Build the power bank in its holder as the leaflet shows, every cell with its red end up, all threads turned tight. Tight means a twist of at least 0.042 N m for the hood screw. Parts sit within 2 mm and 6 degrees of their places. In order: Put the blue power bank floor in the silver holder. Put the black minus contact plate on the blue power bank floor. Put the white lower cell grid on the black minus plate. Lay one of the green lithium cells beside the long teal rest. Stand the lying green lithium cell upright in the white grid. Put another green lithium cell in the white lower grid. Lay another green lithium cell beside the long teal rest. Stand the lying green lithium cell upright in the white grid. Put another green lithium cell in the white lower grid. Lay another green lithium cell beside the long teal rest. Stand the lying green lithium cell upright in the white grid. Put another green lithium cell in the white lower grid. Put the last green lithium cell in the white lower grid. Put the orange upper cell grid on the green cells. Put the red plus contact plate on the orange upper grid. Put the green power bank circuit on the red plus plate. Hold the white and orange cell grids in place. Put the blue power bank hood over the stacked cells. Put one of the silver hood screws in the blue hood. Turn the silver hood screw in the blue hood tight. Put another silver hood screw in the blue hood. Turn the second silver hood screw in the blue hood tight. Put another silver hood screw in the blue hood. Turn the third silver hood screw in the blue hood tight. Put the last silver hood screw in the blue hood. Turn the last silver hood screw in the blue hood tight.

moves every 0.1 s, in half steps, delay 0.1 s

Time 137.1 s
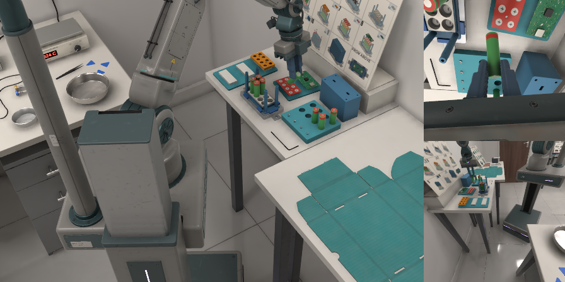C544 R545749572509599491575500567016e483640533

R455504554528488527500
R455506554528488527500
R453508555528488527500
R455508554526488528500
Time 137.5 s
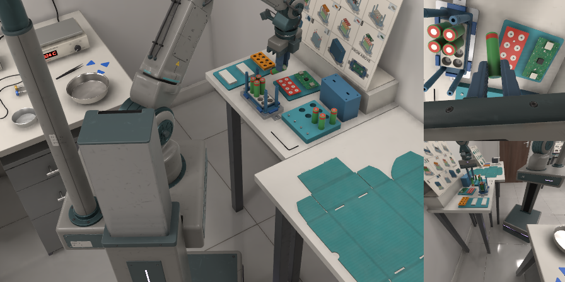C544 R535750584490599510568500573016e489640528

R455510554525488530500
R455512554525488530500
R455512554525488530500
R455514554524488528500
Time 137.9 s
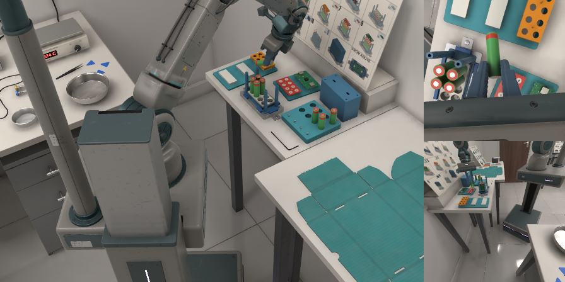C544 R525752595468591525562500579016e498645527

R455518554522488529500
R457522553522488532500
R462526546521490530500
R472530535516492525500
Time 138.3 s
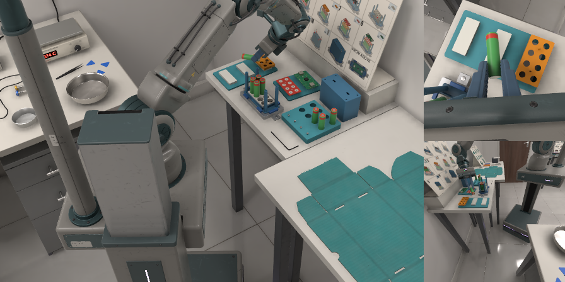C544 R516756606447577535555500584016e508657528

R481538520511494519500
R491550509507496510500
R497552504
R500542500
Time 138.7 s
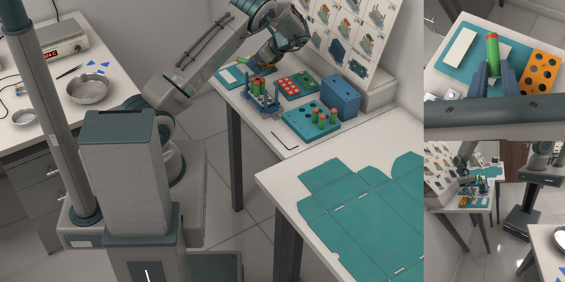C544 R514766609439570537552500586016e514667530

R500526500
hold
hold
hold
R499500498500500500511
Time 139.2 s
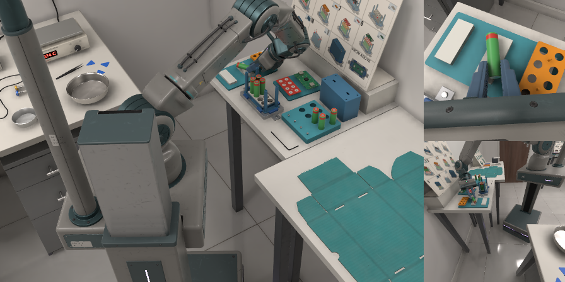C544 R514769609439570537552500585016e514669530

hold
R500500500
hold
R500500500498500496500
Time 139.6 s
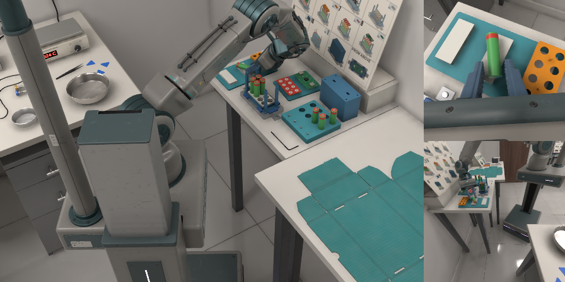C544 R514769609439570537552500585027e514669530

R498500501495500494500
R496498502491500486500
R495500503487500477500
R493498503483500473500
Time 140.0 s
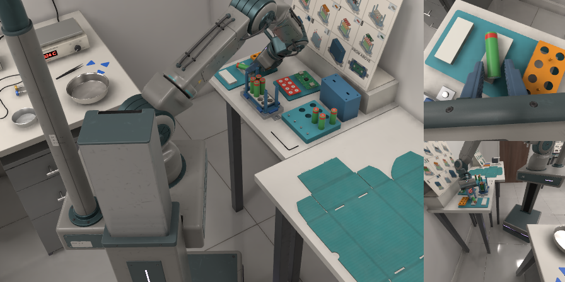C544 R514769609444576534552500585027e510665533

R493498503481500469500
R495500504479500465500
R495500504479500465500
R494498505478500466500
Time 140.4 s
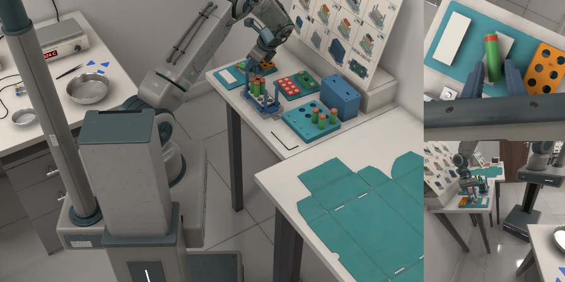C544 R512769610464590523552500585027e496658540

R493498503478500466500
R493500503479500465500e417488543
R493500503480500467500e416496542
R494498505480500467500
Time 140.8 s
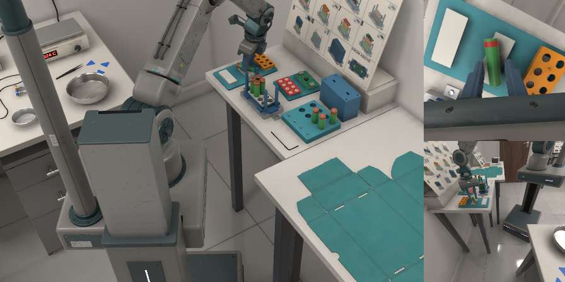C544 R510769610487599508552500585027e480655548

R494498505479500465500
R493500503478498466500
R493502503478500466500
R493502503479500465500
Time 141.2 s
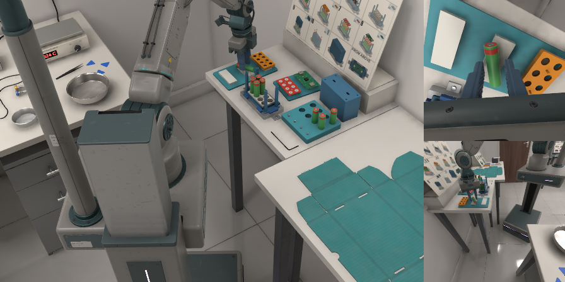C544 R509769611511599494551500586027e463658556

R494500505479500465500
R493500503478500468500
R494500505480500467500
R494502505479500465500
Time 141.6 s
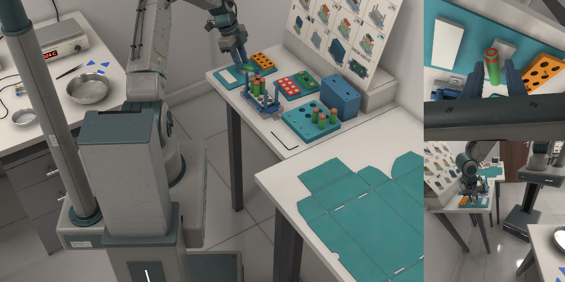C544 R507769612534592480552500586027e449666562

R493502503479500465500
R495502503481500469500
R495498503484500475500
R496498502488500479500
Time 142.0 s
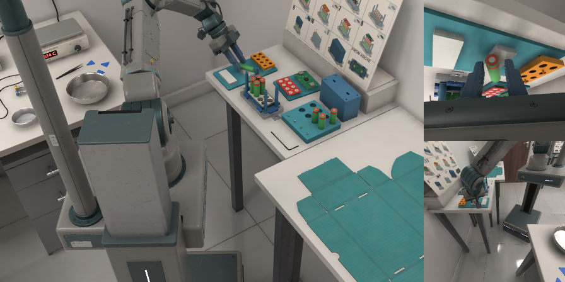C544 R506770613554578468552499586027e438678566

R496500502491500486500
R498500501494500492500
hold
hold
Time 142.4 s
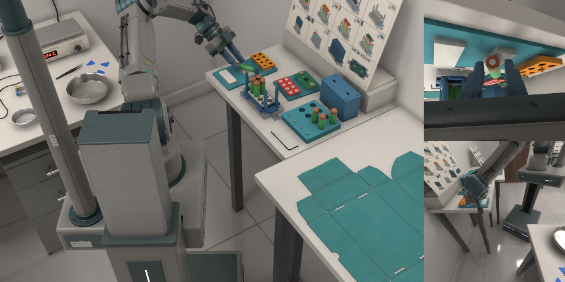C544 R505770613561571464551499586027e435682567

R502500499
hold
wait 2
R499502498
R501504497500498500472
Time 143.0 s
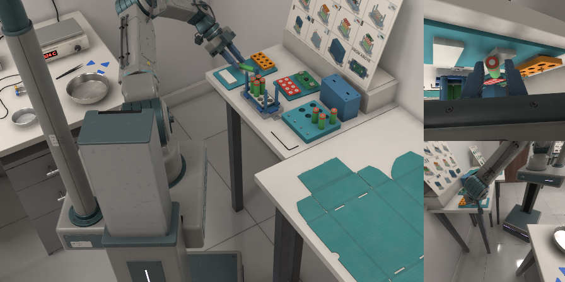C544 R505770613561571464551499586027e436682567

hold
hold
hold
R500498500
R500488500502502504500
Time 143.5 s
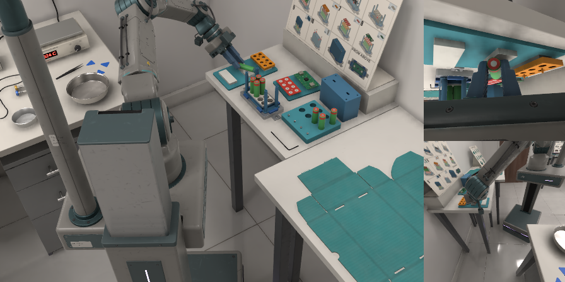C544 R505770613561571465551499586017e435682567

R501474497506502508500
R502460495509504515500
R501452493515506522500
R504444489518508529500e534418469
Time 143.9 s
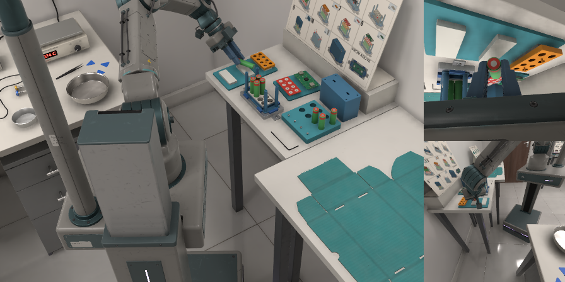C544 R506763612553579468553499585017e439671564

R508440483522508532500e542414463
R510440478522508532500
R511444473522508532500
R512446470521508530500
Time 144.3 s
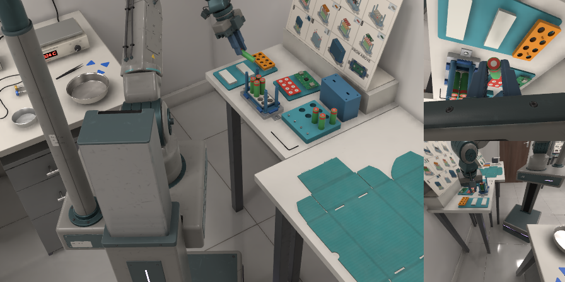C544 R508750608531593479558499581017e449653554

R514450465522508529500
R515454462523508531500
R517456457525508530500
R519458456525508530500
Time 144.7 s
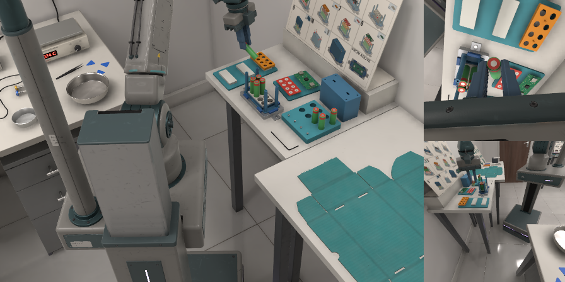C544 R511740600509599494563499578017e460639541

R517462452524510528500
R521468450524510528500
R522472448524508528500
R523476445527508529500
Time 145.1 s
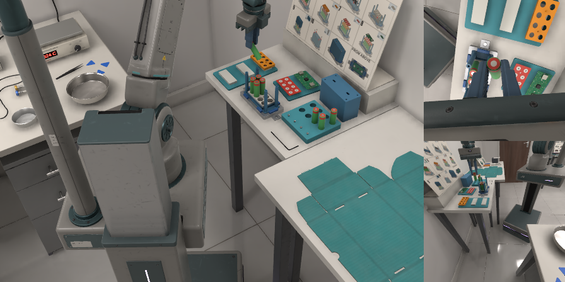C544 R516733590489599511568499573017e471630527

R522480443527508529500
R522488443526508528500
R522496443525508526500
R521508446528508527500
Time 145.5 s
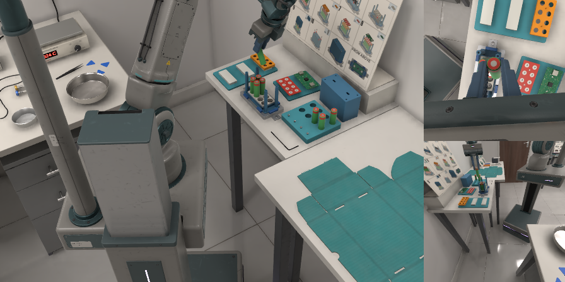C544 R521730578471590531572500569017e480627515

R522518448528508527500
R518534458527508525500
R511544471525508521500e559530490
R506552484519506518500e554534501
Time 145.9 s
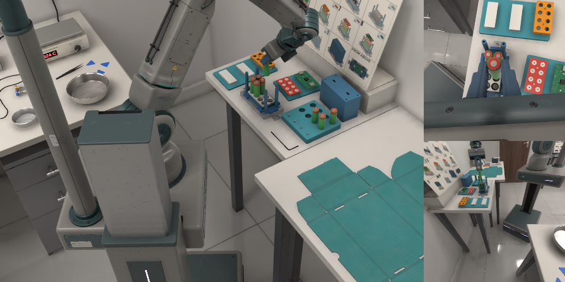C544 R525736569458576550576500565017e493631510

R502554495514504511500
R499564498
R499568498
R500554500
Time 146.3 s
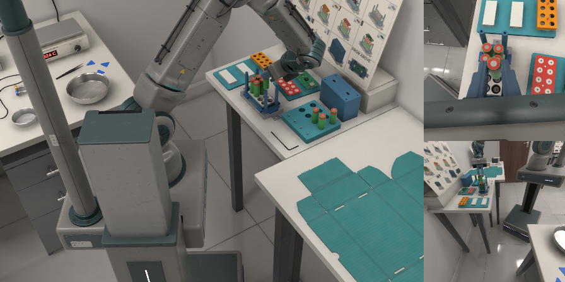C544 R525749569455570555577500563017e502639513

R500536500
R500518500
hold
hold
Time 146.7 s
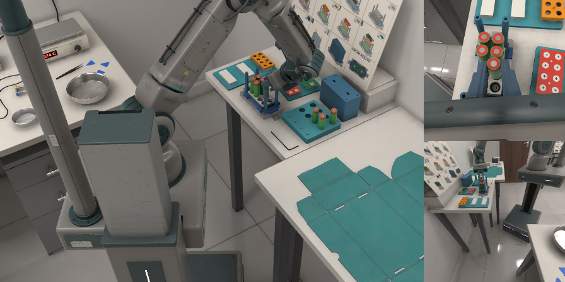C544 R525754569455570555577500563017e504642514

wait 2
R500502500
R500506500
R500510500
R500510500
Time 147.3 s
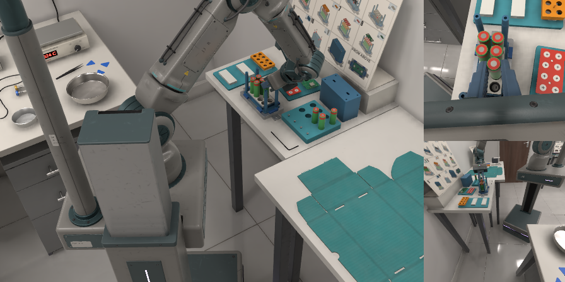C544 R525756569455570555577500563017e505642514

R500512500
R500512500
hold
hold
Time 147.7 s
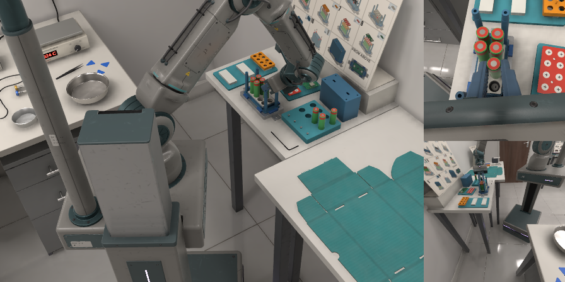C544 R525758569455570555577500563017e506644515

hold
hold
hold
hold
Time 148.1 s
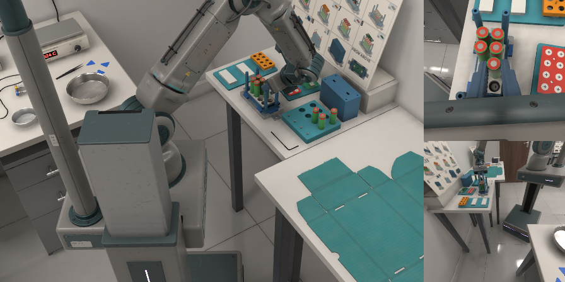C544 R525758569455570555577500563017e506644514

hold
hold
hold
hold
